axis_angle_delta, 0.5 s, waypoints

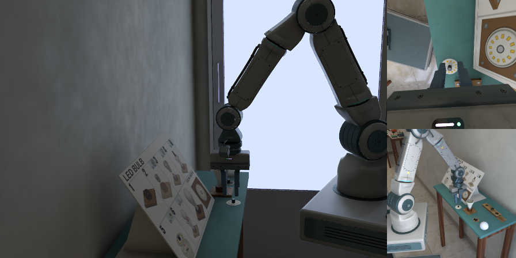R 385 200 804, -1 0 -100, 92 39 -1, 23. Camera -215 1297 1276, 54 -81 -22, -84 -55 -3

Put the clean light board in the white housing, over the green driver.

position: 0.2 -1.6 -2.5
